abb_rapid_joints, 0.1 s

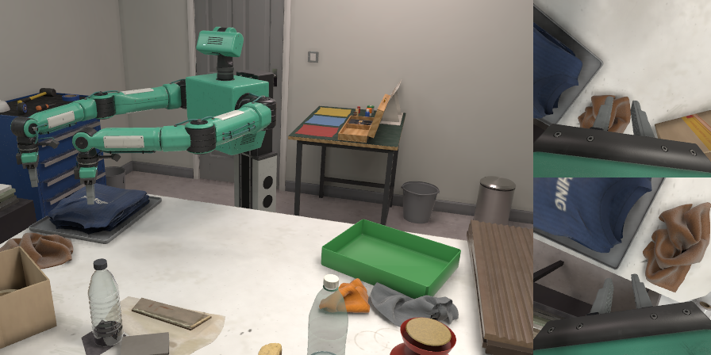R joints 90 11 -91 32 -89 89 -134, 823 -187 1010, -1 0 -100, 41 91 0, 30. L joints 90 18 -92 63 -91 87 14, 746 109 1014, 3 0 -100, 51 86 2, 30. Torso joints 674. Base. Camera 1413 1634 1687, -66 -67 -35, -72 70 2
T_ROB_R: MoveAbsJ [89.5,10.6,-91.4,31.9,-88.6,89.2,-134.2], vmax, fine, tool0;
T_ROB_R: g_MoveTo 30.3;
T_ROB_L: MoveAbsJ [90.2,18.0,-91.8,62.9,-90.5,87.2,14.2], vmax, fine, tool0;
T_ROB_L: g_MoveTo 29.9;
Set_torso [673.6];
Set_base [0.0,0.0,0.0];

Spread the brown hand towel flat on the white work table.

T_ROB_L: MoveAbsJ [90.2,18.5,-92.2,65.4,-92.3,85.2,10.0], vmax, fine, tool0;
T_ROB_L: g_MoveTo 32.9;
Set_base [-0.1,-0.4,0.0];
